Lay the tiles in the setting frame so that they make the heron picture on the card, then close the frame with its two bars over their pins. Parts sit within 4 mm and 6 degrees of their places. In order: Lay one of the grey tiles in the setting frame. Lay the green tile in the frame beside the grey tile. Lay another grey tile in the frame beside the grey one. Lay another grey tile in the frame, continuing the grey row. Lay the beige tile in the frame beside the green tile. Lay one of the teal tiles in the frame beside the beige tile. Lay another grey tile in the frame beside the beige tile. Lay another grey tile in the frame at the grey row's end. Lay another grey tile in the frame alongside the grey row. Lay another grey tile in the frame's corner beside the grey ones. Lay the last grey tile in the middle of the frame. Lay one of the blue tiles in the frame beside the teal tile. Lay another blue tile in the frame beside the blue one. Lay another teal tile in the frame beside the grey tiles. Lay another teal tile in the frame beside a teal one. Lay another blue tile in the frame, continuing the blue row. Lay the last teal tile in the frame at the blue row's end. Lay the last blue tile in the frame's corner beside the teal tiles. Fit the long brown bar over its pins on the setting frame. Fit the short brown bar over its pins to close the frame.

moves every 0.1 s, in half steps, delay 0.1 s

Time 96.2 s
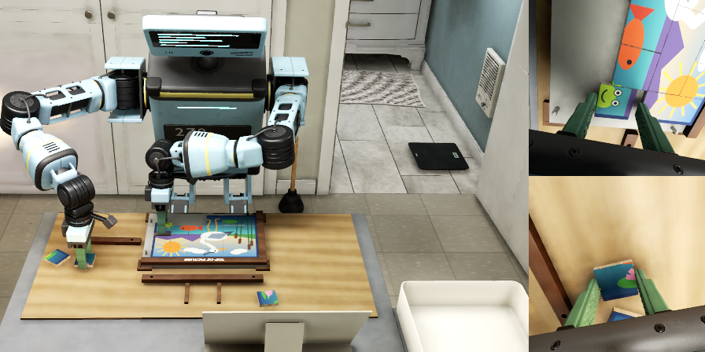C533 R393792591500600500502500400047e344715647 L440787623501599484507484402052e516724633

L501500484
hold
R500498500
R500488500 L500498502
R500474500 L501494508
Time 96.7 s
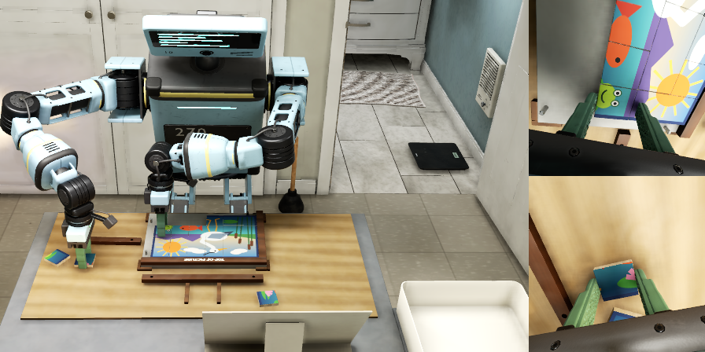C533 R393791591500600500502500400047e344714647 L440787621502599485507484401052e516724633

R504462502500502500500 L506478504
R510456507500506500500 L512464493500500500511
R521458513500514500500e504476500 L528462476502498500500
R533466522500522500500e508476497 L546470463504498500500
R548476529500530500500e508482495 L568478446506496502500
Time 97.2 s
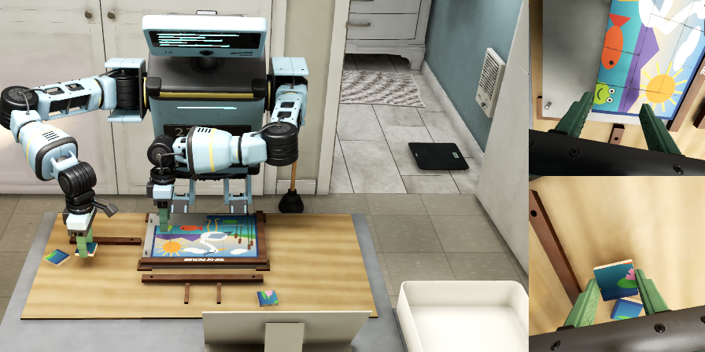C533 R397780594500600499492499400047e344709648 L447779617502599486508486401063e522720632

R558484536500538500500e517484491 L580484433506496502500
R564490540502542500500 L587490425506496500500
R565494544502544500500 L593496424506494500500
R565498544500544500500 L593498424506494500500e560500508
R565500544500544500500 L593500422504494500500e552498509
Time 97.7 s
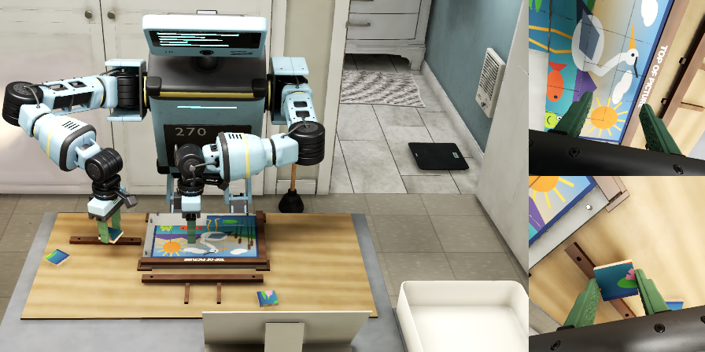C533 R412778604499600500458500409047e350705644 L468777600501600491512491401063e540720633

R567500544500544500500 L593502422504494500500e542502509
R567500544500544500500 L595506422506494500500e534508508
R567502544500546498500 L595510422506496500500e522510505
R565504544500546498500 L593512424506496500500e510510503
R565506544500544500500 L589512427504494500500
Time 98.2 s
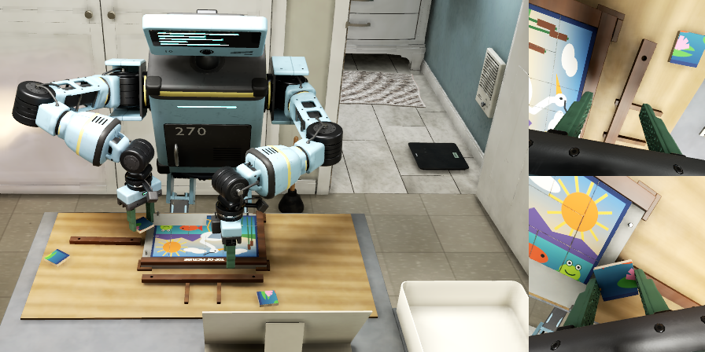C533 R432778618500600500422499437047e361702637 L497779576499600498517498402063e548722635

R565508542500544500500 L580514433504494500500
R565508542500546500500e560490476 L566512444
R565510542500544500500e564486478 L549512457502498498500
R563510542500542500500 L530508472
R556512540500538500500 L517504485
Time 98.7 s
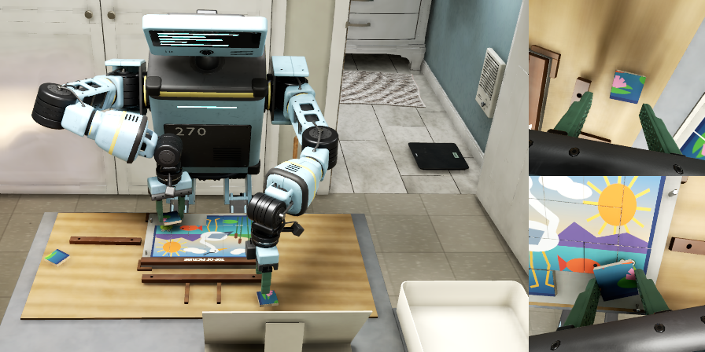C533 R449781628499600499405499470047e379699631 L512782563499600502520502402063e542725633

R546510531500532498500 L506500492
R535508522500524498500
R523506515500516500500
R513504509500510500500 L500500500
hold
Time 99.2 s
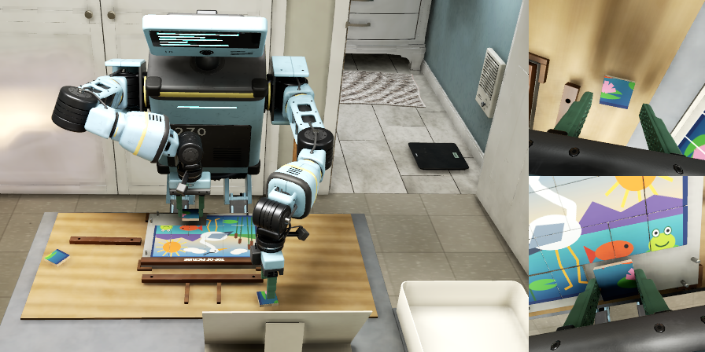C533 R459783635499600499400499494047e388700629 L514782562499600501520501402063e542725633

R502500500
hold
hold
R500512502 L500516500
R498524502 L500532502
R498526498 L500540502500500502500
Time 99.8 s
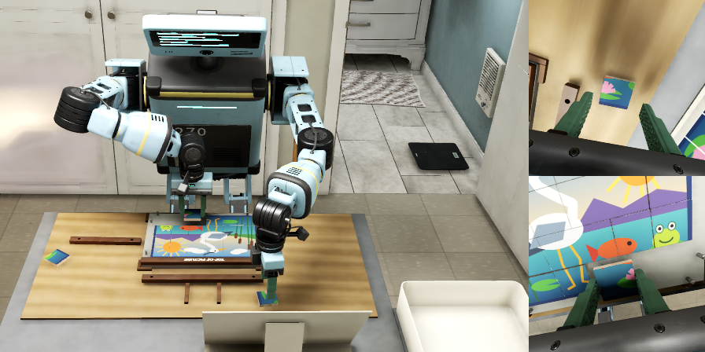C533 R459785635499600500400499495047e389701628 L514785562499600501520501402063e542727633

R500520494 L500536500
R500512496 L500528500
R500506498500500500510 L498518502500500500480
R500502500500500500505 L498508500
R500502500
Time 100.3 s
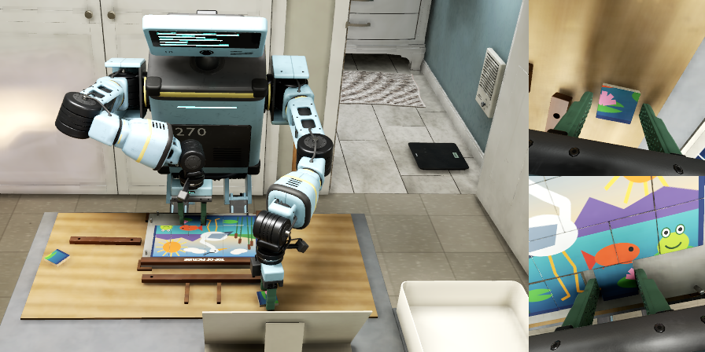C533 R459789634499600500400499495052e389703627 L514792562499600501521501402047e541730634

hold
R500500500500500498500
R502496500501500488500
R502492500501500478500
R502490500501500478500e457502507
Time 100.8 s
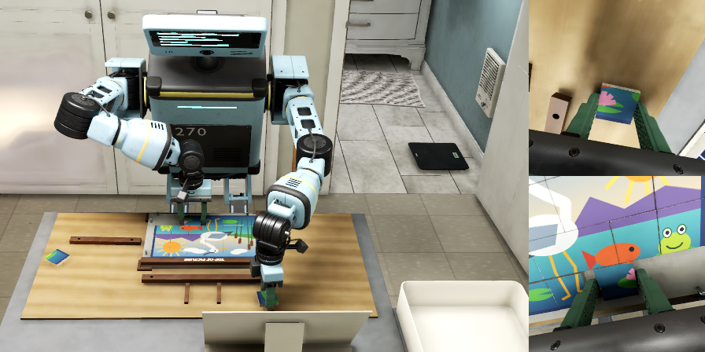C533 R460788634508600500400508495052e384705628 L514792562499600501521501402047e541730634

R506492500501500482500 L500498500e498494498
R514496501 L502488500
R518500501 L500474500
R518502501 L498466504500502500500
R516500501 L491456509500506500500
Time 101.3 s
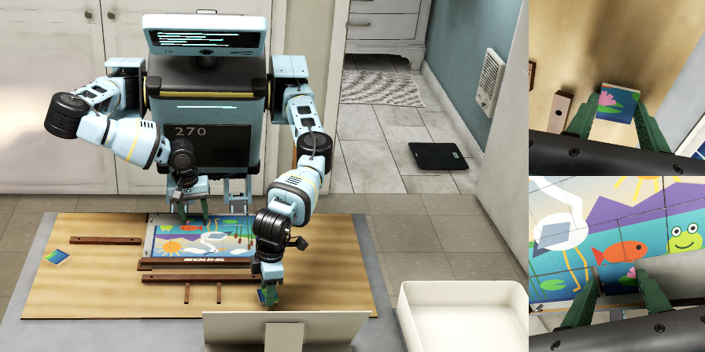C533 R463787635516599501401516495052e383705628 L514789562499600501520501402047e542727634

R510500501 L481458521500514500500
R504498500500500498500 L470464532500522500500
R496498500 L459474546502530500500
R490492499 L450482555502536500500e522484505
R484478497500502500500 L444490563500542500500
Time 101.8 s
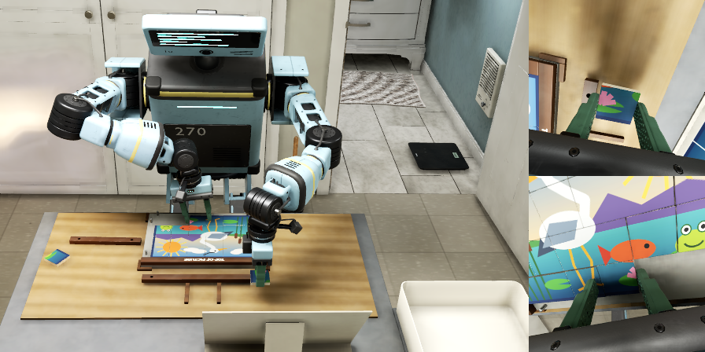C533 R463787635516599501401516495052e382705628 L504779572499600501497501400047e549722635

R480464493500504502511 L440494566500544500500
R463464482502506502500 L440496566502544500500
R444470472502510502500 L440500564502544502500
R420476463502516504500 L438502564500544502500e494496498
R405484454502520506500 L440500566500544500500
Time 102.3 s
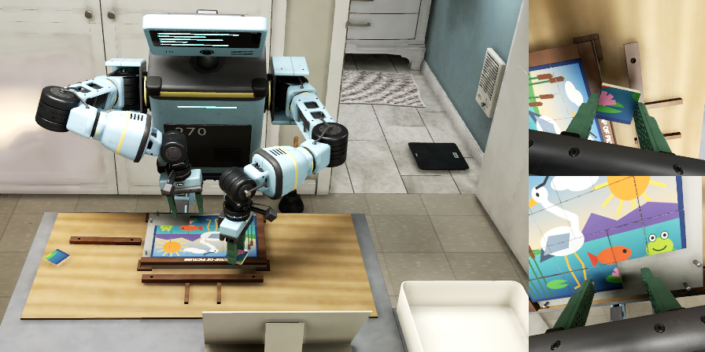C533 R453779630515599500401515501063e369701634 L490778588499600501460500408047e550721635

R393492449504520506500 L440498566500544500500
R387496447504522506500e421506547 L440500566502544500500
R387498447501522508500e431502548 L440504566502544500500
R387500447501522508500e439508546 L440504566500544500500
R387506447502522506500e445512545 L442508566500544500500
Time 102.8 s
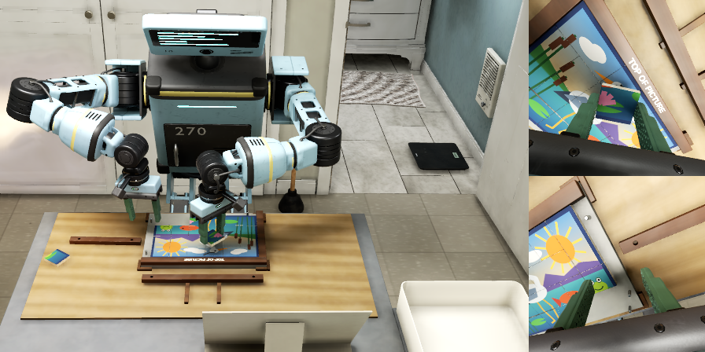C533 R423777616509600500403509522063e348703647 L473778607500600501426500433047e544722634

R387504445500522506500e451512543 L442506564500544500500
R387506445499522508500 L440508564500544500500
R387512449501522508500 L440512564500542500500
R393512449502522506500 L444510561500540500500
R403514454500520506500 L450510557502538500500e454502497
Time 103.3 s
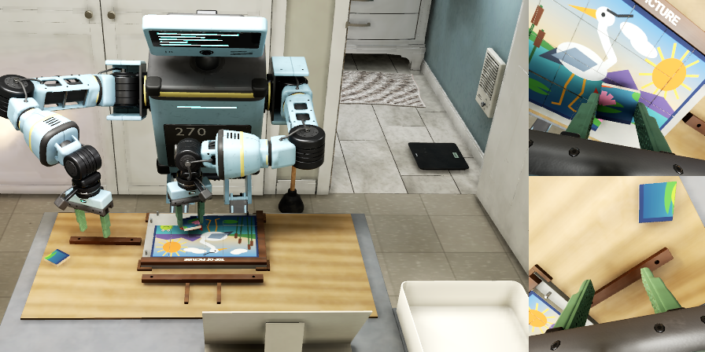C533 R392779601504600501409503542063e337708656 L457780624500600500405500469047e532723632

R422512463500516506500 L459508548502532500500
R440510472500512506500e498502502 L468506534500524500500
R461508480 L479506523500514502500
R479506489498504502500 L489504513500508502500
R490504495 L496504506
